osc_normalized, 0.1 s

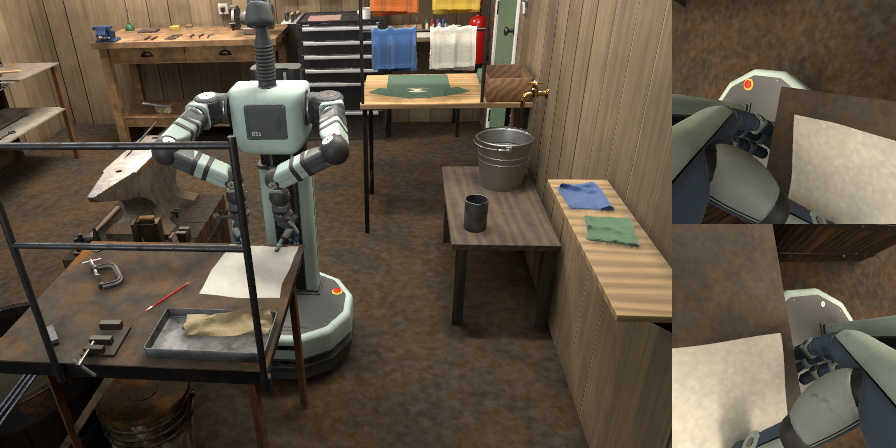R 338 -73 707, 44 30 -85, -73 -42 -53, 75, tips 13 -5 104, 18 81 106, 3 83 105, -10 81 102. L 337 76 706, 42 -27 -87, 75 -44 50, 79, tips 13 9 104, 17 -82 105, 3 -84 105, -11 -84 102. Base. Camera 2013 482 1724, -87 -12 -47, -11 99 -4

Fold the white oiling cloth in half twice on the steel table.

[-0.009, 0.007, 0.001, 0.016, -0.019, 0.000, -0.74, 0.000, -0.014, 0.001, 0.000, -0.022, 0.002, 0.000, -0.017, 0.000, 0.000, 0.000, 0.000, -0.005, -0.007, 0.001, -0.004, -0.006, 0.002, -0.47, 0.001, -0.065, 0.012, 0.000, 0.041, 0.006, 0.000, 0.025, 0.000, 0.000, 0.026, 0.001, 0.000, 0.000, 0.000]
